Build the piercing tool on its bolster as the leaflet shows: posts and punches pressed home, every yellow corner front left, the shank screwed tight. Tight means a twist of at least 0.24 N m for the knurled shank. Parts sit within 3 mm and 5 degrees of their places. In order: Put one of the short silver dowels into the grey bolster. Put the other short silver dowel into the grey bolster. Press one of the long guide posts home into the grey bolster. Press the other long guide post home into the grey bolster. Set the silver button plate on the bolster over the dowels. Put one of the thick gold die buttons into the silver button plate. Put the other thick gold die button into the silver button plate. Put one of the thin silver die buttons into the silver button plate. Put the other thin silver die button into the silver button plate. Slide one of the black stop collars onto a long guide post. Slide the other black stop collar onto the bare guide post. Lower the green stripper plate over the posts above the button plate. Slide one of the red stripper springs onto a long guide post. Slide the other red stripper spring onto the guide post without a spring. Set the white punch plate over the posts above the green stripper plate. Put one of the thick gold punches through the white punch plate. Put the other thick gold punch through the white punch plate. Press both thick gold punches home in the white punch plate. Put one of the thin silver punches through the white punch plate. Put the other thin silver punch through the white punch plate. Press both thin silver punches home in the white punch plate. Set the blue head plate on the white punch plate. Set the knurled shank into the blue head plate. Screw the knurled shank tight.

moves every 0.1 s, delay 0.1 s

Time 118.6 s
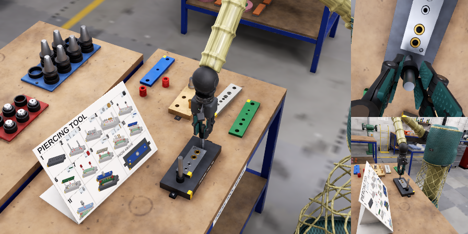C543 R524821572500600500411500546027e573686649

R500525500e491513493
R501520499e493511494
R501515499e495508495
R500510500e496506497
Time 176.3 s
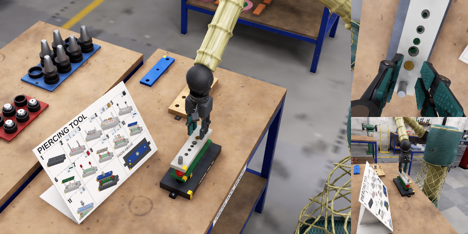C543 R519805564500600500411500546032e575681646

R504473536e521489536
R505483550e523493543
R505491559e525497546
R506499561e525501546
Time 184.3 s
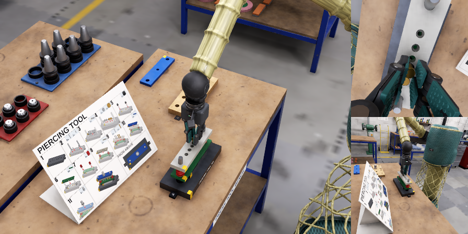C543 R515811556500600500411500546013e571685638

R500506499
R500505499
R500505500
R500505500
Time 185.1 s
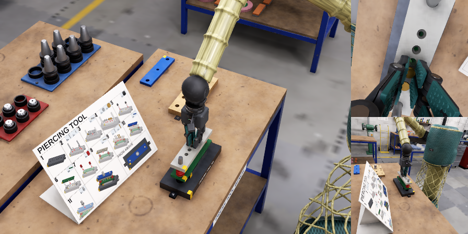C543 R515814556500600500411500546013e569686636

hold
hold
R500501500
hold
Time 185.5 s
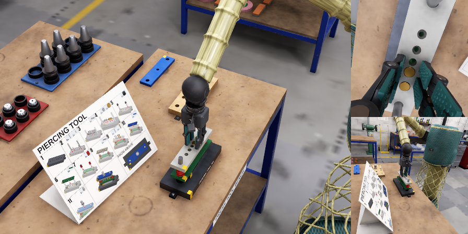C543 R515814556500600500411500546026e569686636

R500498500
R500496501e501500504
R503497506e503499508
R506499510e504497510
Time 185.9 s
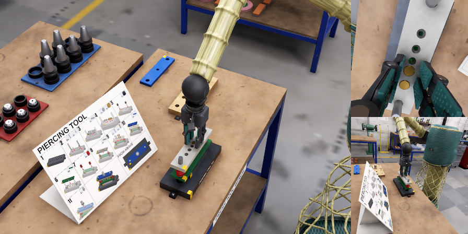C543 R516814557500600500411500546027e570686638

R505500508
hold
hold
hold
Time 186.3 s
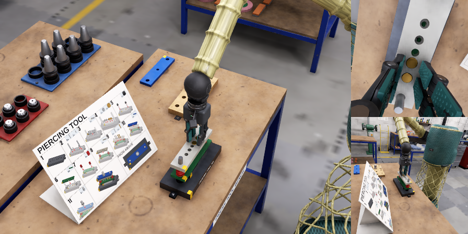C543 R517814559500600500411500546027e571685640

R500499500500500500473
R500499500
hold
hold
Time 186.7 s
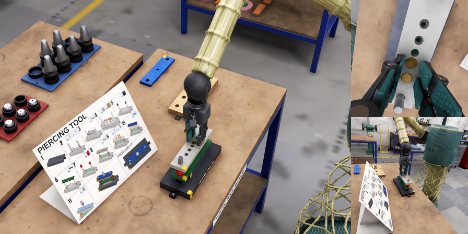C543 R517813560500600500411500546027e571685640

hold
hold
hold
hold
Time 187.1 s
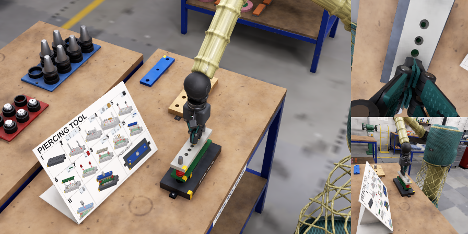C543 R517813560500600500411500546000e571685640

hold
R500503500
R500507500
R500511500
R501513499
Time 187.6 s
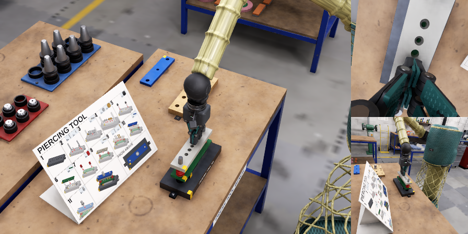C543 R517815560500600500411500546000e570686639

R501516500
R500518500
R500513500
R500508500
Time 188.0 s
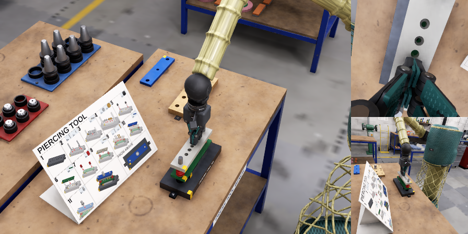C543 R517815560499600500411500546000e570686639

R500501500e500502502
R500495499e501499503
R500494499e501498502
hold
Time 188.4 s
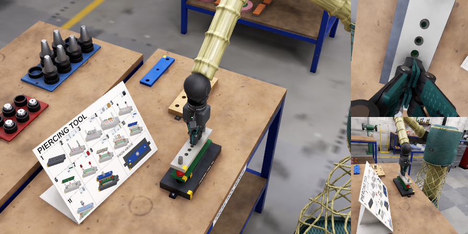C543 R517814559500600500411500546000e571685640

hold
R500500500
hold
hold
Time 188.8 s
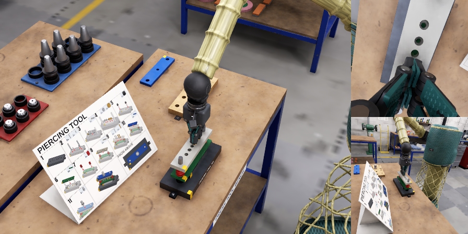C543 R517813559500600500411500546000e571685640

R501494500500500500532
R500488501
R500480507
R501475515
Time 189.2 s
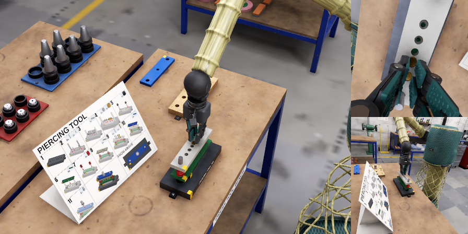C543 R517810560500600500411500546032e573683641

R502477530e517489529
R503484545e519493539
R502492556e520497544
R502499560e521500545
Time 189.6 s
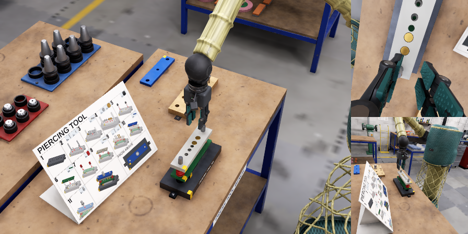C543 R517802572500600500411500546032e579679652

R502504561e521504544
R503508560e520506541
R503512559e519509539
R503515559e519511537
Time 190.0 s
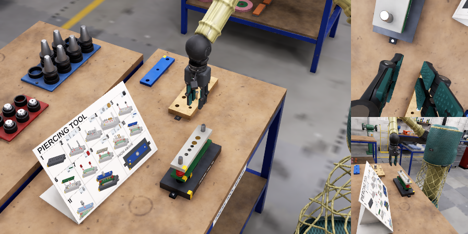C543 R518804602500600499411500546032e590682676

R503518558e518513535
R503520556e517515532
R502523552e515516529
R502525546e511517524
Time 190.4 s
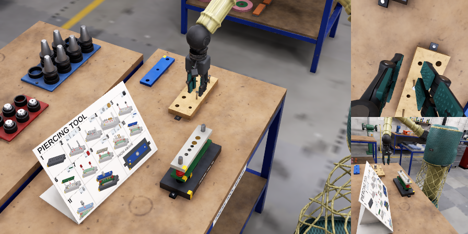C543 R520812627500600499411501546032e598688690

R502527537e507516518
R502527528e503515512
R501525515e497513505
R500522504
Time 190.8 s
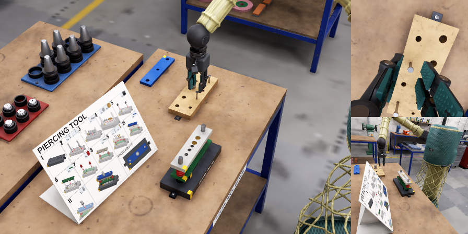C543 R520822641500600499411501546032e599694696

R500515499
R500509499
R500503499
hold
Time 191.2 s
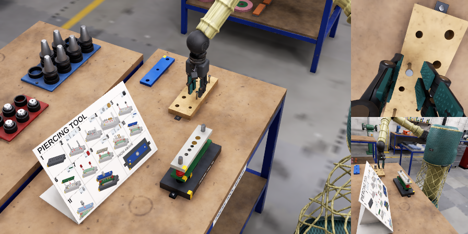C543 R520830642500600500411501546032e597697696

hold
R500500500500500500468
hold
hold
